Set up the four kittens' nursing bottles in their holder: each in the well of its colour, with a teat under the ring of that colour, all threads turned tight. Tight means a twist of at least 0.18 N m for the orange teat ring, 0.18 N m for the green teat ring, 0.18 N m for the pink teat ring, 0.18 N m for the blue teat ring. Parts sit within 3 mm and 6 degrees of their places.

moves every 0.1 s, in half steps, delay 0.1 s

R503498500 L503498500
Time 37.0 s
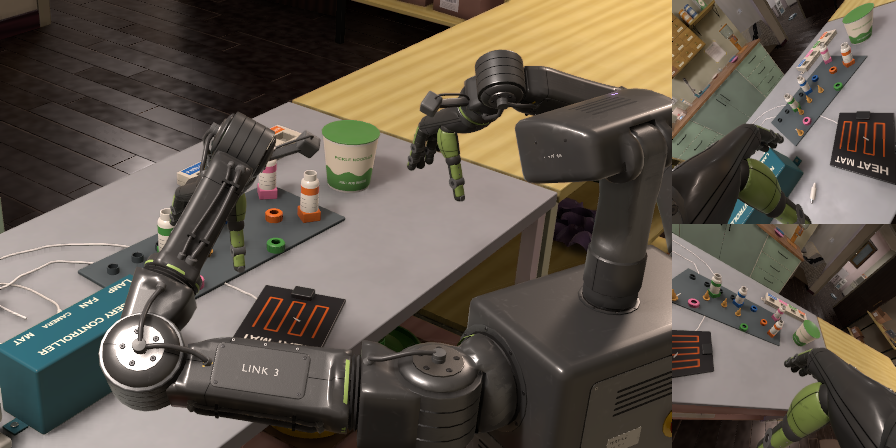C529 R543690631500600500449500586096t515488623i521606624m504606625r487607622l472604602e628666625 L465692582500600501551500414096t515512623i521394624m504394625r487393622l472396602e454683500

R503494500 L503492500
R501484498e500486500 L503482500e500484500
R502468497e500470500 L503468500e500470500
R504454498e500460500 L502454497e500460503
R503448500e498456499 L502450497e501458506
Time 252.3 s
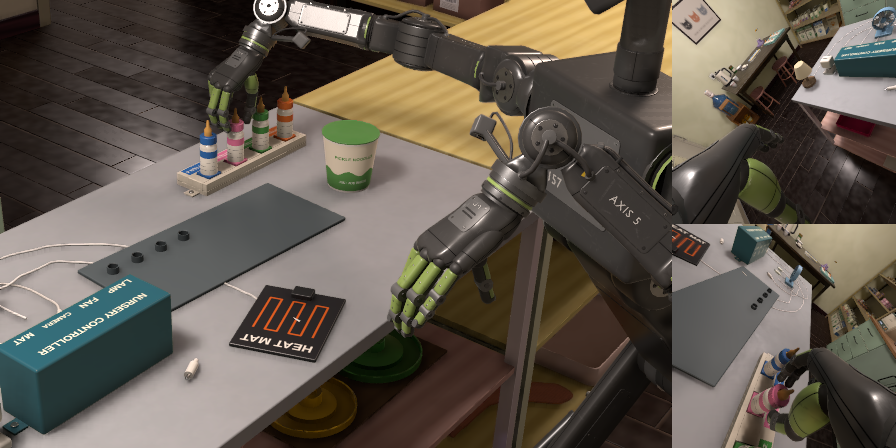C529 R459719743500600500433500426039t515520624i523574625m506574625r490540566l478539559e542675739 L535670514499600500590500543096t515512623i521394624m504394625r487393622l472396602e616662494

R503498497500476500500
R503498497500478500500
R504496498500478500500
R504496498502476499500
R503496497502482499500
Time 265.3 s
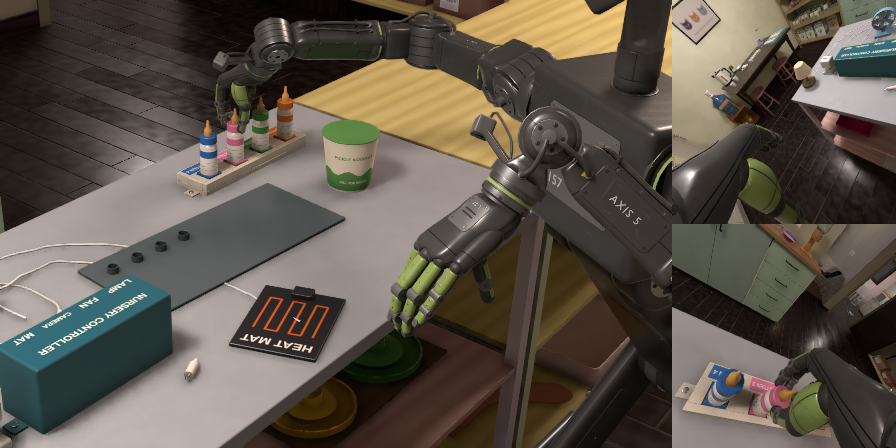C529 R458720743500600500444500583023t513527624i524564626m507566625r490543556l478541551e546670742 L535670514499600500590500543096t515512623i521394624m504394625r487393622l472396602e616662495

R503496501500538500500
R503496501498538501500
R504498500497538499500
R504498500499532498500t509518495m499491497
R504498498500522500500
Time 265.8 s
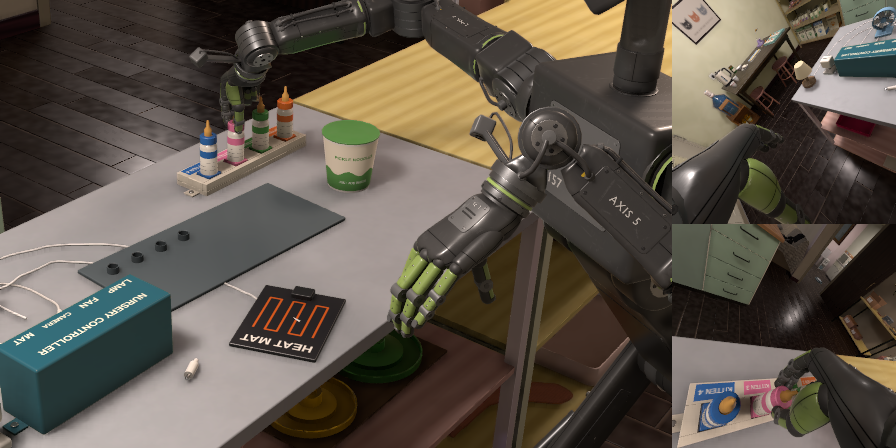C529 R458720743500600500477500597023t512527624i524562625m507567625r490543556l478541551e538653735 L535670514499600500590500543096t515512623i521394624m504394625r487393622l472396602e616662494

R504498498500514500500
R504496500500498500500
R504496500500494500500
Rt510518495m499490497
hold
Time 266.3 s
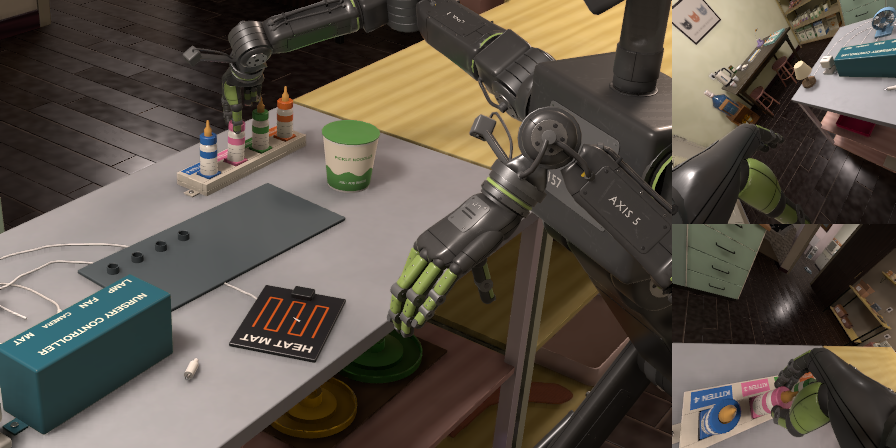C529 R458719743500600500479500598022t513527624i524562625m506567625r490543556l478541551e537653735 L535670514499600500590500543096t515512623i521394624m504394625r487393622l472396602e616662494

hold
Rt509516496i499494498m500492497
R502496499t503506499i499497499m500497499
R504494498t499499500i500501500m500501500
R504492498t499497500i500503500m500503500
R504484498t500496500i500505500m500505500
R504474498t502490500i500514500m500510500r500498503l500500502
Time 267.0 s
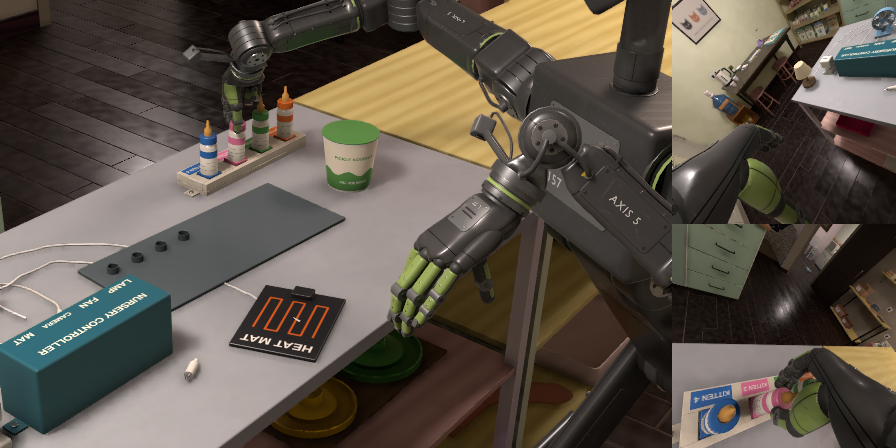C529 R458719743500600500480500598027t512525624i524564625m506570625r490543556l478541551e537652735 L535670514499600500590500543096t515512623i521394624m504394625r487393622l472396602e616662494

R509460496t502493500i500512500m500507500r500499503l500499503
R515450494500496500500i500508500m500503500r500498506l501498506
R524446489500486500500
R531446486500476500500t501500500l500500503
R537450479500470500500r500500502l500500502
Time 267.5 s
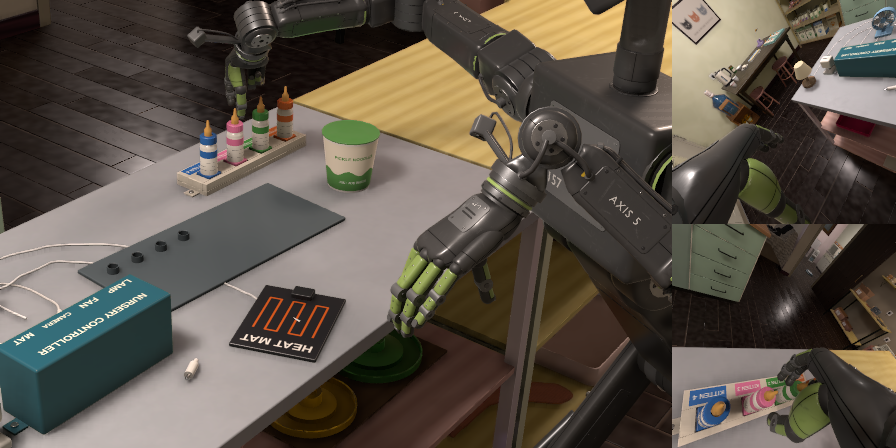C529 R462707741500600500473500596044t514517624i524576625m506576625r490541562l479539557e544660740 L535670514499600501590500543096t515512623i521394624m504394625r487393622l472396602e616662494

R541456475500468500500r500500502l500500502e522618510
R547460473500468500500r500500502e517598499
R550464474502468499500r500500502
R546468475502468499500
R539476480502470499500r500499501
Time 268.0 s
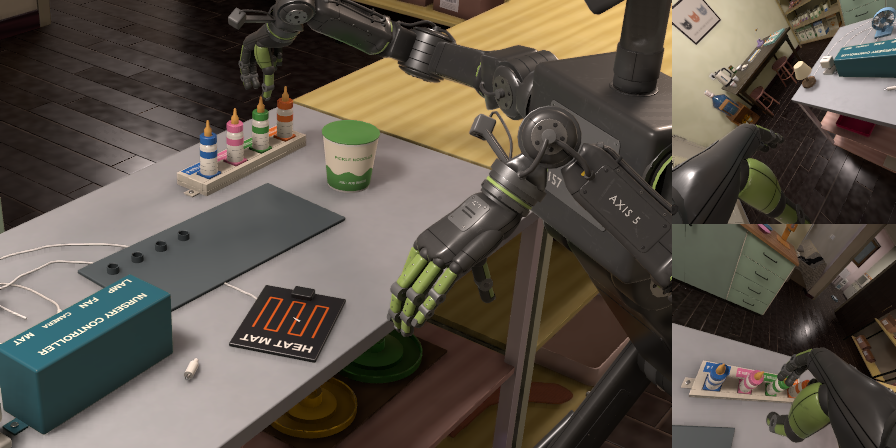C529 R474696734500600500444500583044t515517624i524576625m506576625r490541565l478540559e549684741 L535670514500600500590500543096t515512623i521394624m504394625r487393622l472396602e616662494

R531482486500476500500
R520488491500484500500
R511494495499492498500
hold
R502498499500500500500
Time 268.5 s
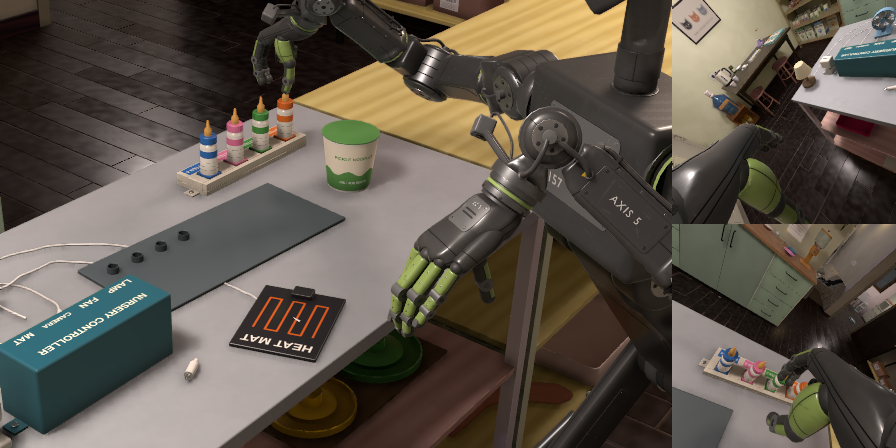C529 R478693732500600500433500575044t515517624i524576625m506576625r490540566l478540559e551689740 L535670514499600500590500543096t515512623i521394624m504394625r487393622l472396602e616662494

hold
hold
R504496498
hold
hold
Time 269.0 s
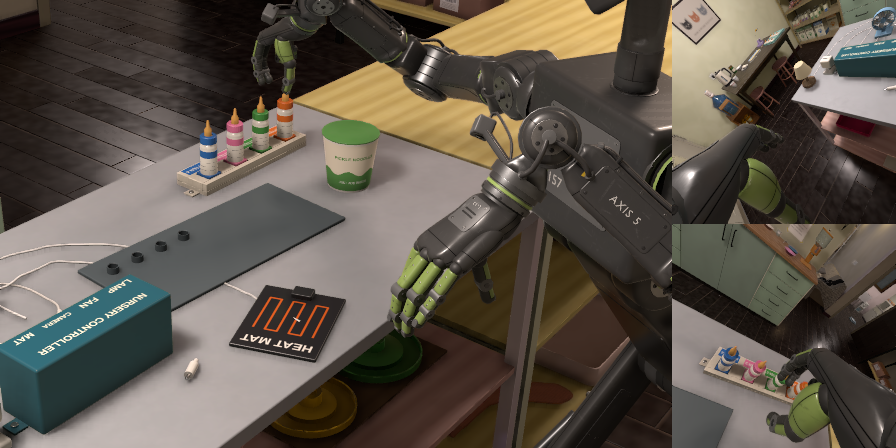C529 R478693732500600500433500575044t515517624i524576625m506576625r490540566l478540559e551689740 L535670514499600500590500543096t515512623i521394624m504394625r487393622l472396602e616662494

hold
hold
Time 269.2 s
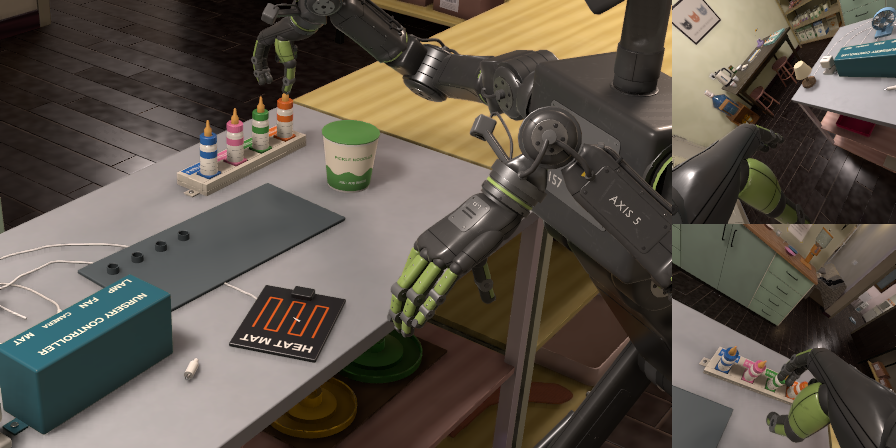C529 R478693732500600500433500575044t515517624i524576625m506576625r490540566l478540559e551688740 L535670514499600500590500543096t515512623i521394624m504394625r487393622l472396602e616662494

hold
hold
hold
hold
hold
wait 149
done
